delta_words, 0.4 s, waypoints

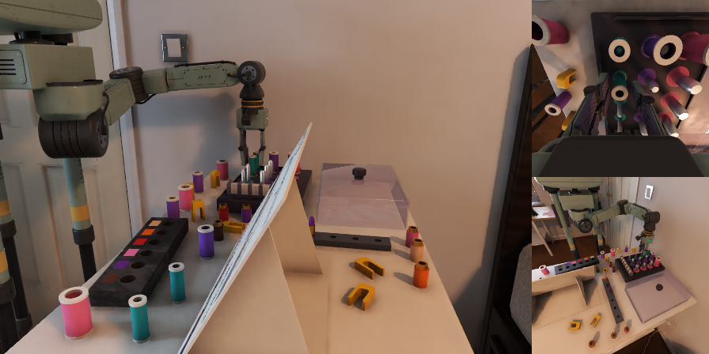R -40 283 1155, 0 100 0, 98 0 -20, 36. Base. Camera 377, 0 28 96, 100 1 0

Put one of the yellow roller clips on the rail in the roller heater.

R up 16 B500500500
